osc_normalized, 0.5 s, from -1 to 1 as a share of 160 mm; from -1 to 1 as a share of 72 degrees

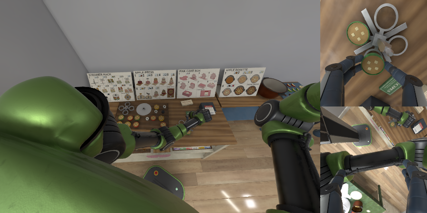R 274 -204 1500, 0 0 -100, 100 0 0, 126, tips 0 -75 146, 12 74 147, -12 74 147. L 605 53 854, 0 0 -100, 37 93 0, 43, tips 0 30 145, 12 -30 147, -12 -30 146. Base. Head 33 54. Camera 97 39 1706, 49 32 -81, 54 -84 0

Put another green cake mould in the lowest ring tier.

[0.000, 0.000, 0.000, 0.000, 0.000, 0.000, -1.00, 0.000, 0.000, 0.000, 0.000, 0.000, 0.000, 0.000, 0.000, 0.000, 0.009, -0.001, -0.086, 0.000, 0.000, 0.000, 0.55, 0.000, 0.000, 0.000, 0.000, 0.000, 0.000, 0.000, 0.000, 0.000, 0.000, 0.000, 0.000, 0.000, 0.000]
